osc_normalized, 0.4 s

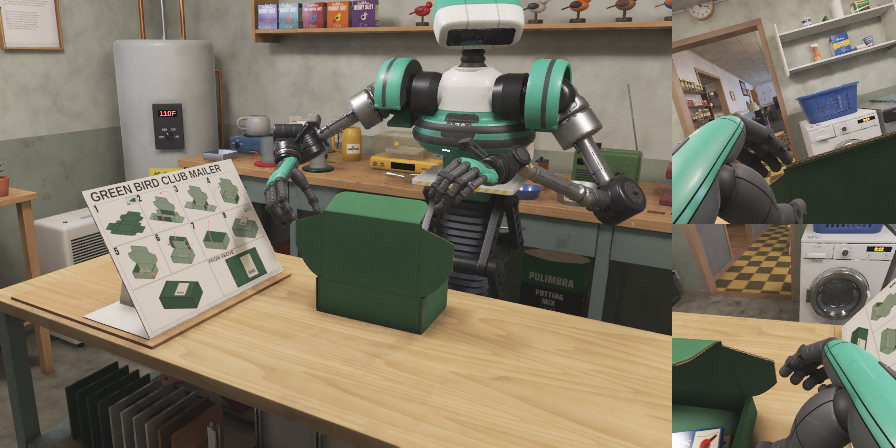R 569 -188 192, 9 61 -79, 99 -15 -1, 69, tips 15 5 124, 21 88 126, 4 88 125, -12 89 122, -27 87 110. L 526 101 245, 62 -44 -65, -75 -7 -66, 37, tips 15 -21 124, 21 -73 125, 4 -73 126, -13 -73 121, -28 -75 109. Base. Camera 1617 479 522, -84 -47 -28, -49 87 0

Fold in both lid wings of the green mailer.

[0.209, 0.041, 0.086, 0.148, -0.024, -0.006, -0.42, 0.000, 0.000, 0.000, 0.000, 0.000, 0.000, 0.000, 0.000, 0.000, 0.000, 0.000, 0.000, 0.000, 0.000, 0.000, 0.278, 0.415, -0.090, -0.312, 0.516, -0.086, 0.24, 0.000, 0.000, 0.000, 0.000, 0.000, 0.000, 0.000, 0.000, 0.000, 0.000, 0.000, 0.000, 0.000, 0.000, 0.000, 0.000, 0.000, 0.000]
